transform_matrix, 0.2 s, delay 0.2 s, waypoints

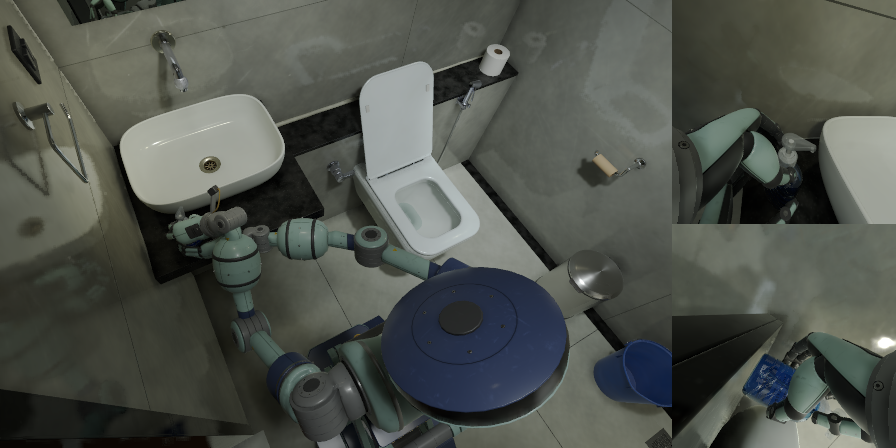R 656 352 49, 89 43 -13, -44 90 -2, 63, tips 15 9 124, 21 86 125, 4 87 125, -13 86 122. L 661 356 117, 66 6 -75, 9 -100 0, 28, tips 15 -27 124, 24 -65 126, 7 -76 126, -10 -40 64. Camera 17 265 1094, 40 -27 -87, -46 -88 6
right matrix: -0.111 -0.440 0.891 0.656 -0.074 0.898 0.434 0.352 -0.991 -0.018 -0.132 0.049; gripper: 0.063; thumb: 0.015 0.009 0.124; index: 0.021 0.086 0.125; middle: 0.004 0.087 0.125; ring: -0.013 0.086 0.122
left matrix: 0.750 0.091 0.655 0.661 0.066 -0.996 0.062 0.356 0.658 -0.004 -0.753 0.117; gripper: 0.028; thumb: 0.015 -0.027 0.124; index: 0.024 -0.065 0.126; middle: 0.007 -0.076 0.126; ring: -0.010 -0.040 0.064

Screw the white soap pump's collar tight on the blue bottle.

right matrix: -0.111 -0.441 0.891 0.656 -0.063 0.897 0.436 0.352 -0.992 -0.008 -0.128 0.049; gripper: 0.049; thumb: 0.018 0.039 0.119; index: 0.021 0.071 0.124; middle: 0.004 0.076 0.124; ring: -0.013 0.083 0.122
left matrix: 0.728 -0.264 0.633 0.662 -0.196 -0.965 -0.177 0.359 0.657 0.004 -0.754 0.115; gripper: 0.012; thumb: 0.017 -0.048 0.118; index: 0.022 -0.055 0.123; middle: 0.006 -0.064 0.123; ring: -0.010 -0.040 0.061
